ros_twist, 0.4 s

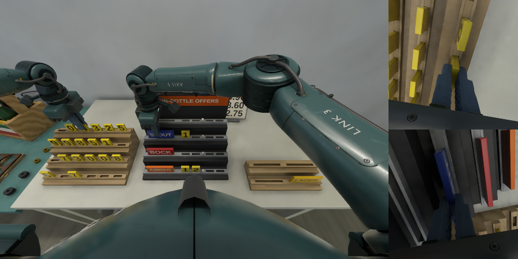R 452 142 136, -1 1 -100, -100 0 1, 7. L 483 438 141, 0 0 -100, 100 0 0, 7. Base. Head 0 48. Camera 108 0 531, 67 0 -74, 0 -100 0

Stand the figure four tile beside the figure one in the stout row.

right_twist: {linear: {x: 0.000, y: 0.000, z: -0.001}, angular: {x: 0.01, y: 0.00, z: 0.00}}
right_gripper: {position: 0.022}
left_twist: {linear: {x: -0.001, y: -0.002, z: 0.074}, angular: {x: 0.00, y: 0.00, z: 0.00}}
left_gripper: {position: 0.000}
cmd_vel: {linear: {x: 0.000, y: 0.000}, angular: {z: 0.000}}
head: {pan: 0.00, tilt: 0.00}
